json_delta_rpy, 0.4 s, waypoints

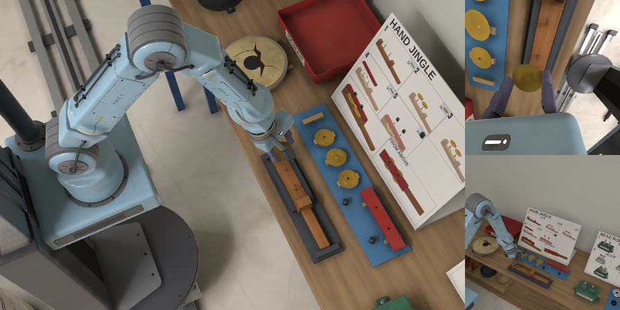R 485 -149 91, 15 -28 -95, -88 -47 0, 49. Camera 253 -792 1454, 9 45 -89, 92 -38 -10

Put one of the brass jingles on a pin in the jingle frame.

{"arm": {"position": {"x": -3.3, "y": -17.4, "z": -2.3}, "rotation": {"roll": -0.1, "pitch": 0.1, "yaw": 0.0}, "grip": 0.65}}
